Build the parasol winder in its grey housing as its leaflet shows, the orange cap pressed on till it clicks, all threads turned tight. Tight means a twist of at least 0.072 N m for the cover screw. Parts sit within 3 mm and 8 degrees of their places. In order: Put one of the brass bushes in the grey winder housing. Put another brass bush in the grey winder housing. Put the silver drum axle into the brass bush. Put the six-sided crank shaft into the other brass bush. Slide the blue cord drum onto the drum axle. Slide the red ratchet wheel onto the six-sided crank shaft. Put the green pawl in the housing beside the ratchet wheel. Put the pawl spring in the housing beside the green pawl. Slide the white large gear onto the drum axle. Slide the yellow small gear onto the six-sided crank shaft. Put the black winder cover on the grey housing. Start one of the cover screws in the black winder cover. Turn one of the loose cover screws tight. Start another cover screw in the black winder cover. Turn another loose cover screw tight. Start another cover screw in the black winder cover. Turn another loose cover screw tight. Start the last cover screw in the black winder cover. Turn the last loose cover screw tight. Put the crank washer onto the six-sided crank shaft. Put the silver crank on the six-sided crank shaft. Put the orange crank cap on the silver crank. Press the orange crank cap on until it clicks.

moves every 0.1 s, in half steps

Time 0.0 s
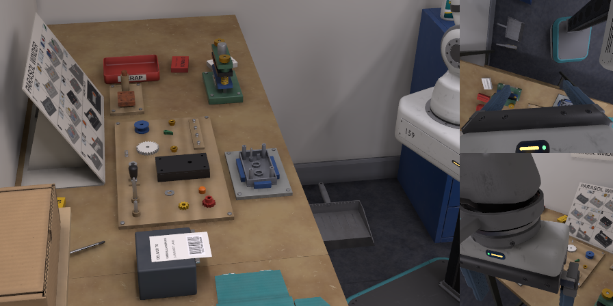C533 R567683711499600500552501415110e620584646

hold
B504500504
B515500514
B526501528
R492500494 B532501538
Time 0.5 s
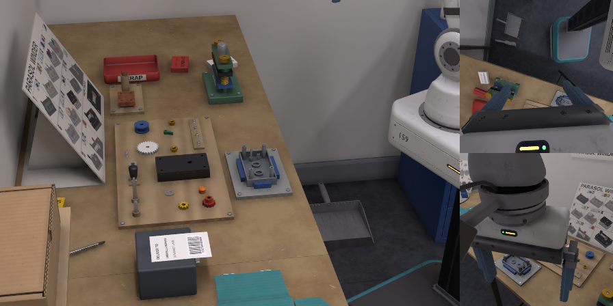C533 R558683703499600500555501417110e614584641

B529500538
B520500533
hold
R504500502
hold
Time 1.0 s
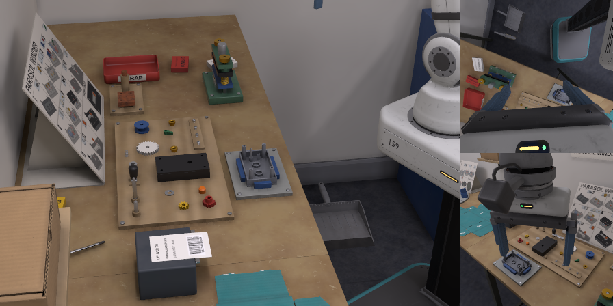C533 R548683695499600500560501420110e606584635

hold
hold
hold
hold
hold
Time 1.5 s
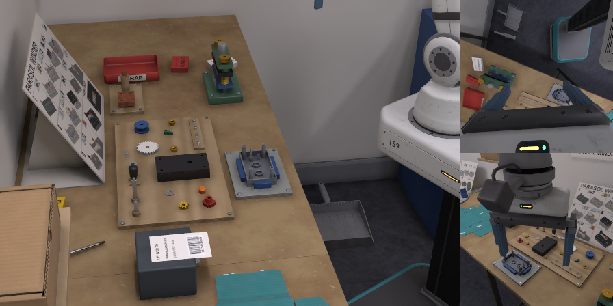C533 R548683695499600500560501420110e606584635

hold
R483500496500498500460 B500500500
R464500494499494498460
R437502487499488498460
R416504483500482500460
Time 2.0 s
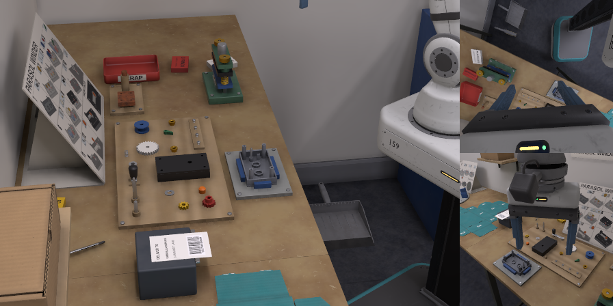C533 R538684693500600500565500424084e602586637

R405508479500478500460
R401512480500476500460
R398516480498474501460
R400518479498472501500
R400522479501470502500
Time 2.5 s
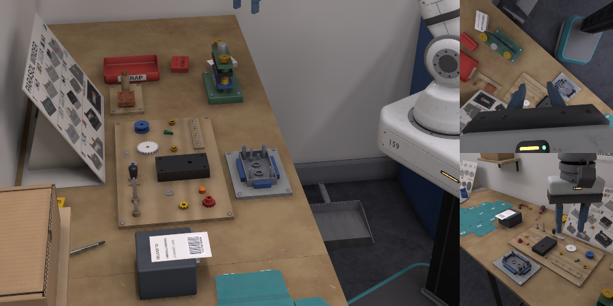C533 R511687687500600500581499442039e585592641

R401526480501468502500
R404532481498468501500
R407538481498468501500
R411548483501468502500
R415556482501468502500
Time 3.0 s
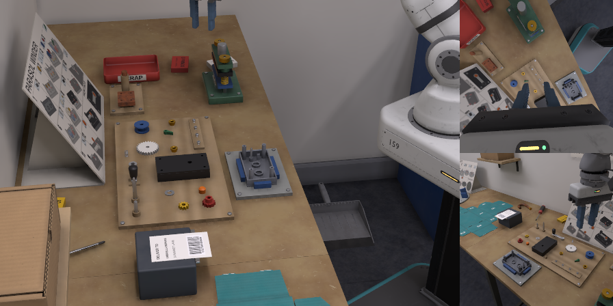C533 R486698682501600500595500469030e566605645

R425568484498468501500
R436578488498468501500
R450588489501470502500
R462594492501472502500
R473598496500472503500
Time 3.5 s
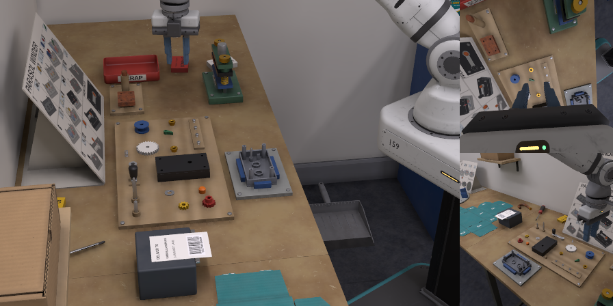C533 R471721679500600500600500497030e550621647

R482598497498474501500
R490588498500480500500
R496576498500484500500
R497558500501488502500
R498542501501492502500
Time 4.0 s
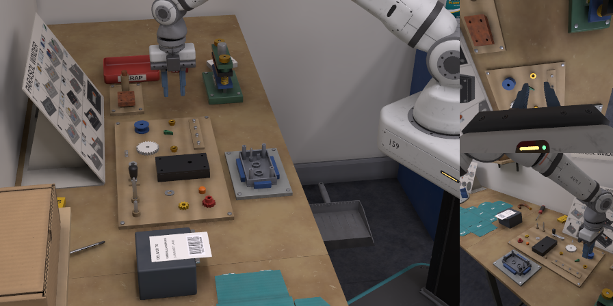C533 R469741678500600500599500514030e542634649

R500528500
R500520500500498500500
R500512500
R500506500
hold
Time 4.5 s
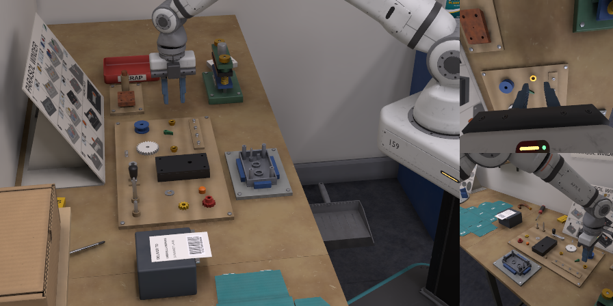C533 R469746678500600500599500515030e541637649

hold
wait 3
R496514498
R492528496
R489542493
R492544494
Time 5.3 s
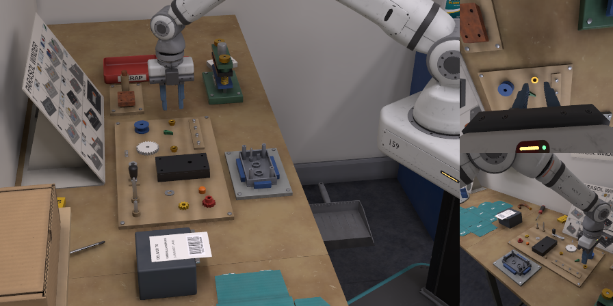C533 R467751677500600500599500515030e539641649

R496542495
R499534498
R500526500
R500516500
R500510500
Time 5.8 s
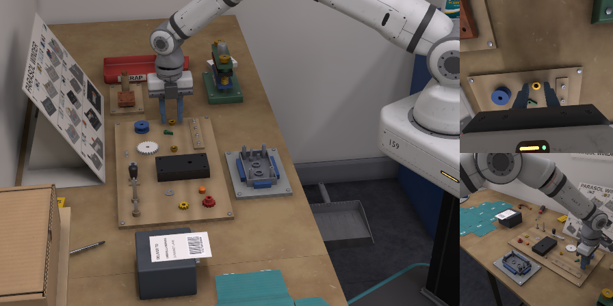C533 R467759677500600500599500515030e537646650

R500506500
hold
hold
R500498500500500500496
hold
hold
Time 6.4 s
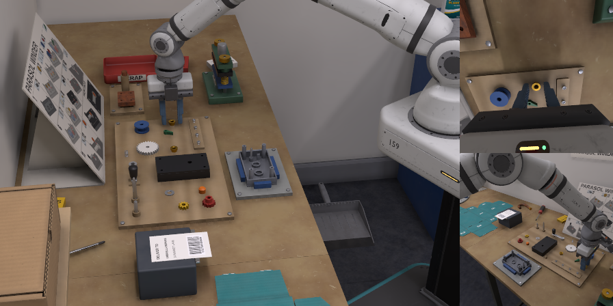C533 R466760677500600500599500515027e536647650

R500500500
R500500500500500500496
hold
R500500500500500500496
hold
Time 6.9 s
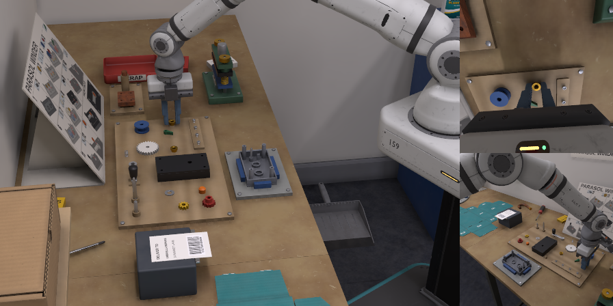C533 R466760677500600500599500515018e536647650

R500500500500500500496
hold
R501500502500500500496
hold
R500500500500500500496
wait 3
R502482499
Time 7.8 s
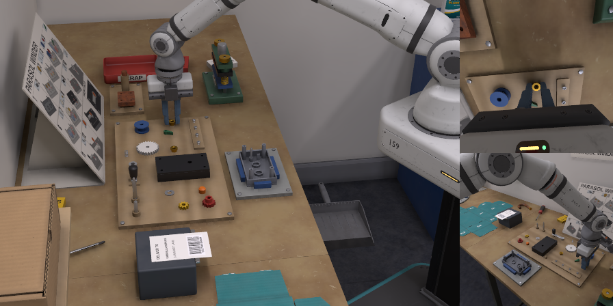C533 R466760677500600500599500515017e536647650

R506462495
R522442479
R541436464
R558444447
R570460437
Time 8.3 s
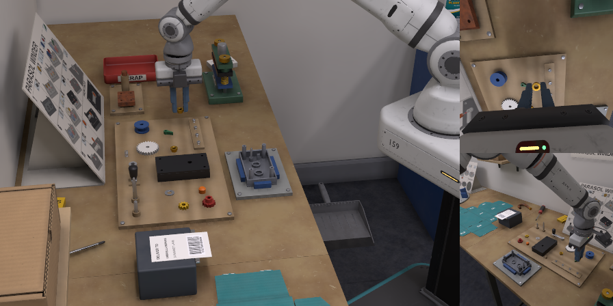C533 R474747670500600501599500515017e543630645

R577472429
R578480428
R578488428
R578492428
R580494427
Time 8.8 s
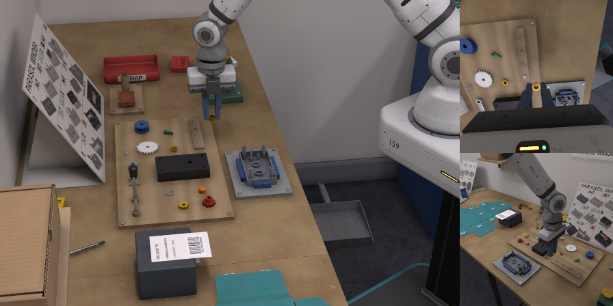C533 R495742651500600501599500515017e553613635

R580498427
R578504428
R578510431
R569524439
R553538451
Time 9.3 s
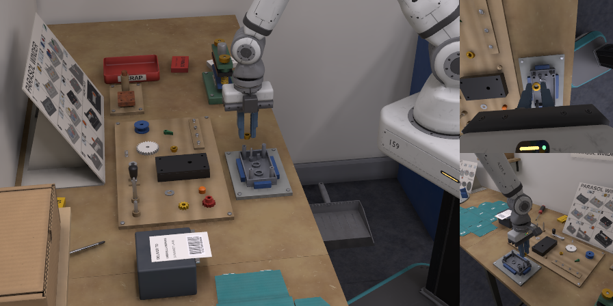C533 R516745632500600501599500515017e560605625

R531546472
R512546490
R502536499
R498524501
R498512501
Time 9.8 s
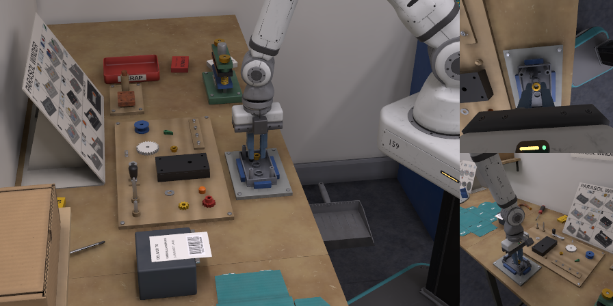C533 R520755628500600500599500515017e554610624

R500506500
R500504500
hold
hold
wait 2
R500506500
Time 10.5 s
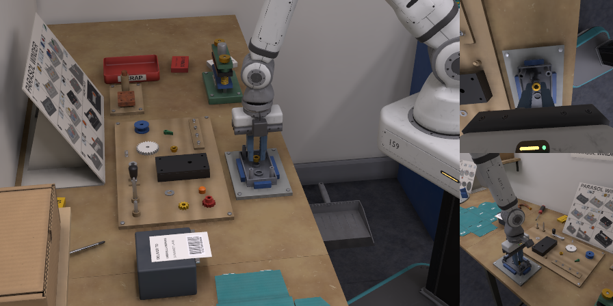C533 R520756628500600500599500515017e553611624

R500512500
R500514500
R500510500
R500508500
R500506500
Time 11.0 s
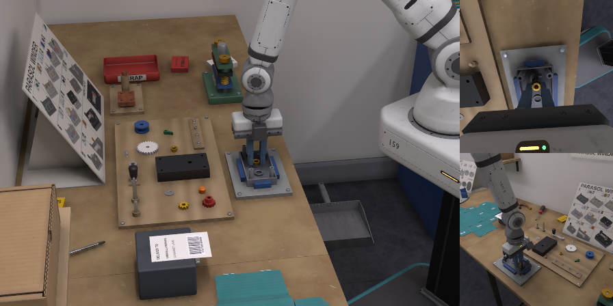C533 R520759628500600500599500515017e551613625

R500504500
hold
hold
R500500500500500500510
R500500500500500500506
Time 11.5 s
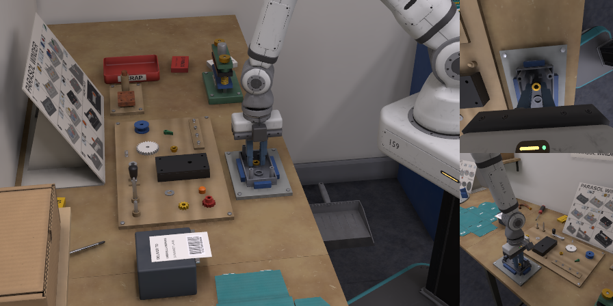C533 R520760628500600500599500515023e551613625

hold
hold
R502492499
R502476499
R500460500500500500507
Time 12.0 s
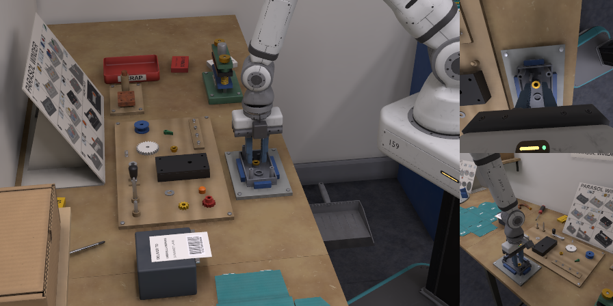C533 R520756628500600500599500515023e552612624

R497452503
R481450508
R451452516
R425464525
R409480531
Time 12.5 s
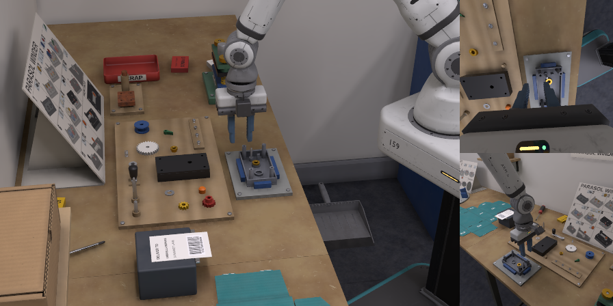C533 R508745632500600500599500515030e558607625

R403492533
R403498533
R403504533
R404512535
R410518532
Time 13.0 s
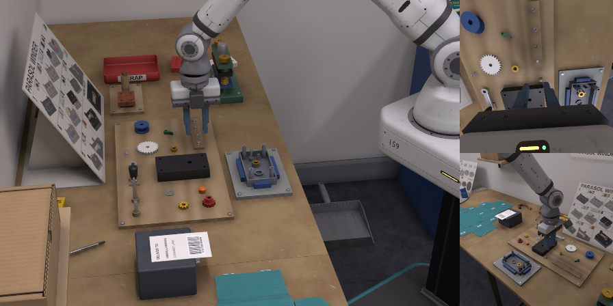C533 R482746641501600500599499515030e547619630

R421524526
R441530520
R462534513
R479530506
R491522502
